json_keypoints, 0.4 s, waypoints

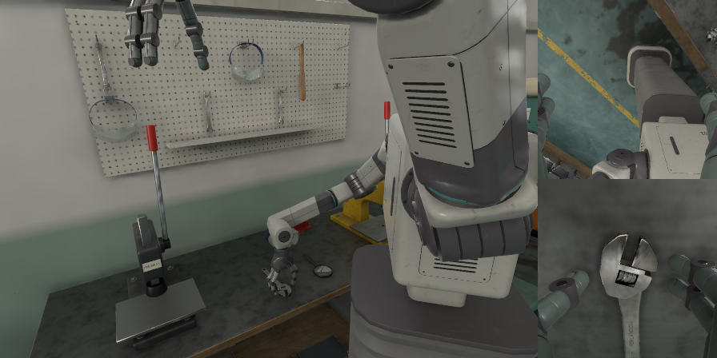R 405 -257 31, -1 -1 -100, 68 73 -1, 69, tips 0 -43 146, 12 42 147, -12 43 147. L 406 258 825, 0 0 -100, 0 -100 0, 126, tips 0 75 145, 12 -74 147, -12 -74 147. Camera 147 653 781, 30 -90 -31, -95 -30 -5
{"right": {"points": [406.1, -256.6, 150.9, 375.1, -289.6, 31.3, 435.7, -224.9, 30.6], "thumb": [0.0, -43.3, 145.7], "index": [11.5, 42.2, 146.6], "middle": [-11.5, 42.7, 146.6]}, "left": {"points": [406.3, 257.9, 945.1, 406.1, 184.9, 825.0, 406.1, 331.0, 825.1], "thumb": [0.0, 75.2, 145.4], "index": [11.5, -74.1, 146.5], "middle": [-11.5, -74.1, 146.5]}}

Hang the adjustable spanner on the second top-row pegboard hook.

{"right": {"points": [404.5, -255.9, 135.2, 374.4, -288.5, 15.2, 435.4, -224.3, 15.2], "thumb": [0.0, -43.2, 145.9], "index": [11.5, 42.5, 146.6], "middle": [-11.5, 43.1, 146.4]}, "left": {"points": [406.8, 258.1, 944.9, 406.7, 185.0, 824.9, 406.7, 331.1, 824.9]}}
